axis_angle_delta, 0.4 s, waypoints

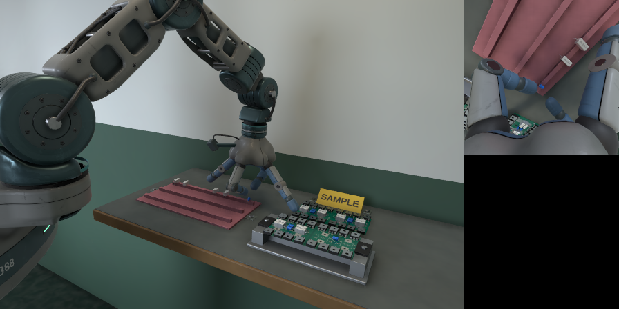R 548 325 24, -4 3 -100, 64 77 0, 26, tips 0 -23 127, 124 0 138, 0 23 128, -124 0 138. Base. Camera 455 -417 341, 6 96 -27, 100 -6 3

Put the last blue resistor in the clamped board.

position: 0.0 0.0 -1.0; gripper: 2.2; thumb: 0.0 0.3 -0.1; index: 0.0 0.0 0.0; middle: 0.0 -0.2 0.0; ring: 0.0 0.0 0.1
base: 0.0 0.0 0.0
